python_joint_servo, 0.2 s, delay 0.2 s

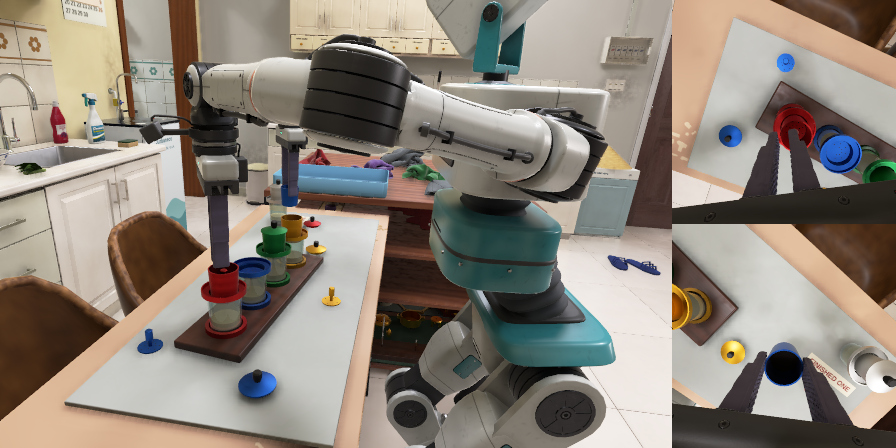R joints 112 56 -110 95 -78 87 12, 481 -320 153, 0 0 -100, 42 -91 0, 49. L joints 105 35 -100 87 -78 89 -104, 510 182 166, 0 0 -100, 42 -91 0, 14. Torso joints 283. Base. Camera 300 789 439, 4 -95 -32, -100 -6 4
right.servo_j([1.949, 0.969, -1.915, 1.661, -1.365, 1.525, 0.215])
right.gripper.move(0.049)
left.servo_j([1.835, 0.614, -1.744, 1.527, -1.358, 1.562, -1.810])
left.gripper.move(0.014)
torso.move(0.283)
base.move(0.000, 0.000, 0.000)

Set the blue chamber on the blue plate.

right.servo_j([1.967, 0.758, -1.840, 1.654, -1.286, 1.557, 0.420])
right.gripper.move(0.043)
left.servo_j([1.874, 0.774, -1.770, 1.563, -1.358, 1.589, -1.934])
left.gripper.move(0.031)
